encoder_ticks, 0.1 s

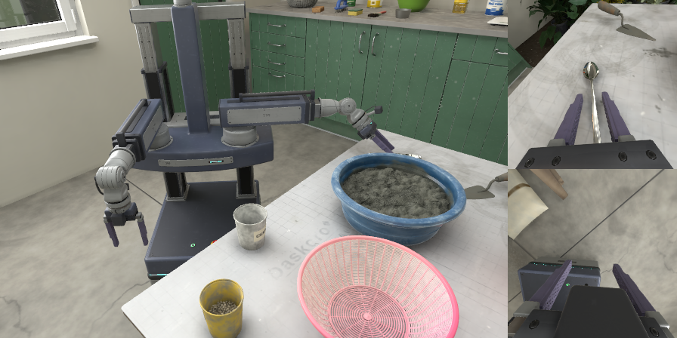R joints 0 2 22 0 -90 0, 473 -170 543, 0 0 -100, 0 -100 0, 80. L joints 91 2 6 27 -46 144, 114 744 627, 31 70 -65, 91 -41 0, 36. Torso joints 292. Camera 1278 225 1288, -85 0 -53, 2 100 -4
2048,2,22,2048,1023,2048,80,3087,2,6,2355,1520,3685,36,292

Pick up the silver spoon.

2049,2,22,2048,1023,2047,80,3088,2,6,2355,1520,3685,36,286
